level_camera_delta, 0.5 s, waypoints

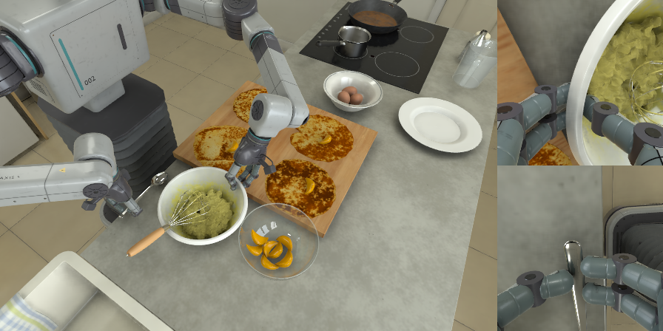R -329 738 420, 0 100 0, -83 0 55, 5, tips 0 -14 130, 12 9 130, -12 9 130. L -30 686 468, -34 91 -24, -74 -42 -53, 0, tips 0 7 146, 12 -8 146, -12 -9 146. Camera 761, 0 79 61, 100 0 0

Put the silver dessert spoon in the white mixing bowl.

R500500500500500500495t500504497i500498499m500498499 L500500500t500490495i500506497m500506497
